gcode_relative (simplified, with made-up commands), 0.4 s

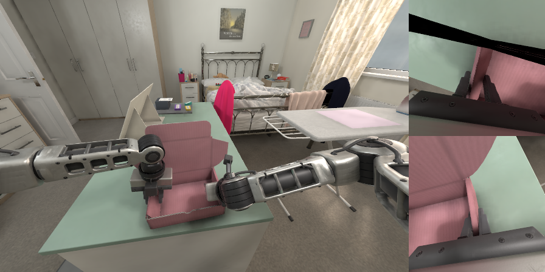R 443 -104 31, 65 4 -76, 5 -100 0, 9. L 422 115 38, -1 15 -99, 5 -99 -15, 30. Base. Head -8 32. Camera 127 -13 458, 84 -12 -53, -14 -99 0

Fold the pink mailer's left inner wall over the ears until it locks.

T1 G91 G1 X0.0 Y0.0 Z0.0 A0.0 B0.0 C0.0 S0.0
T2 G91 G1 X2.7 Y6.8 Z1.3 A-4.6 B-8.9 C0.2 S0.0
